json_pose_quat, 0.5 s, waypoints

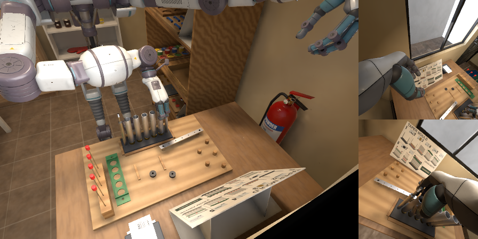R 510 198 185, 0 -2 -100, 100 0 0, 32, tips 21 33 153, 34 86 155, 9 85 154. L 809 542 596, -26 -47 -85, -96 21 18, 42, tips 22 -27 153, 30 -89 155, 6 -89 154. Base. Camera 1145 -17 807, -63 32 -71, 41 91 4
{"right": {"position": [0.510, 0.198, 0.185], "rotation": [0.007, 0.708, 0.706, -0.006], "gripper": 0.032, "thumb": [0.021, 0.033, 0.153], "index": [0.034, 0.086, 0.155], "middle": [0.009, 0.085, 0.154]}, "left": {"position": [0.809, 0.542, 0.596], "rotation": [0.259, 0.623, -0.732, 0.099], "gripper": 0.042, "thumb": [0.022, -0.027, 0.153], "index": [0.030, -0.089, 0.155], "middle": [0.006, -0.089, 0.154]}, "base": [0.000, 0.000, 0.000]}

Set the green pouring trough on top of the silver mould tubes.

{"right": {"position": [0.510, 0.198, 0.184], "gripper": 0.034, "thumb": [0.021, 0.030, 0.153], "index": [0.034, 0.085, 0.155], "middle": [0.009, 0.086, 0.154]}, "left": {"position": [0.809, 0.541, 0.596], "thumb": [0.022, -0.026, 0.153], "middle": [0.006, -0.090, 0.155]}}
